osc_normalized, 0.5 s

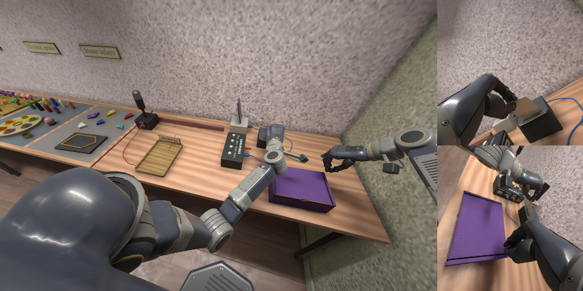R 637 -171 144, 0 1 -100, 21 98 1, 0, tips 15 41 124, 21 51 125, 5 49 125, -12 51 122, -28 90 109. L 714 77 170, 72 20 -67, -64 -18 -74, 0, tips 15 -39 124, 24 -49 125, 6 -51 124, -10 -43 56, -22 -42 51. Base. Head 30 44. Camera 106 40 627, 62 36 -70, 50 -87 0

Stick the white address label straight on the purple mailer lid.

[0.000, 0.000, 0.000, 0.000, 0.000, 0.000, 0.99, 0.000, 0.000, 0.000, 0.000, 0.000, 0.000, 0.000, 0.000, 0.000, 0.000, 0.000, 0.000, 0.000, 0.000, 0.000, -0.479, -0.510, 0.102, 0.024, -0.090, 0.024, 1.00, 0.002, -0.002, -0.006, 0.000, 0.000, 0.000, 0.000, 0.000, 0.000, 0.000, 0.000, 0.000, 0.000, 0.000, 0.000, 0.000, 0.000, 0.000, 0.000, 0.000]
